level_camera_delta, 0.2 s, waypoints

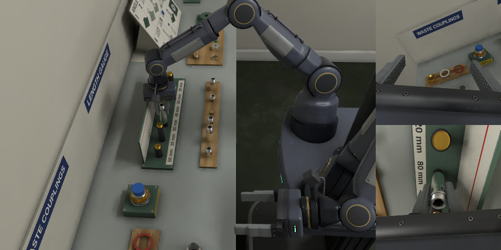R -142 959 938, 0 100 0, -100 0 -5, 24. L 84 726 395, -97 21 15, 22 43 88, 110. Base. Camera 1047, -4 74 67, 100 5 0

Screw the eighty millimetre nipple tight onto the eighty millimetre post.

R501500499500558500493 L500500500500500500500 B500500500
